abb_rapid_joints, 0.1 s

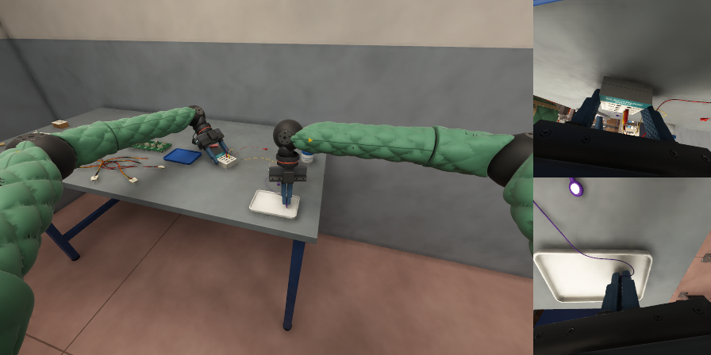R joints 91 27 -94 106 -77 92 70, 662 18 22, -24 -4 -97, 15 -99 0, 4. L joints 88 43 -94 66 135 -92 -101, 896 304 22, -37 -60 -71, 85 -53 1, 60. Torso joints 541. Camera 150 14 477, 80 11 -58, 13 -99 0
T_ROB_R: MoveAbsJ [91.3,27.2,-93.7,106.0,-77.1,91.5,70.0], vmax, fine, tool0;
T_ROB_R: g_MoveTo 3.7;
T_ROB_L: MoveAbsJ [87.7,43.0,-94.3,65.6,134.9,-91.5,-101.3], vmax, fine, tool0;
T_ROB_L: g_MoveTo 59.6;
Set_torso [541.4];

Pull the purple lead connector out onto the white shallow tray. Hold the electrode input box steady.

T_ROB_R: MoveAbsJ [91.4,27.3,-93.7,106.2,-77.5,91.4,70.1], vmax, fine, tool0;
T_ROB_R: g_MoveTo 17.7;
T_ROB_L: MoveAbsJ [87.6,43.0,-94.5,65.6,134.6,-91.4,-101.2], vmax, fine, tool0;
T_ROB_L: g_MoveTo 50.1;
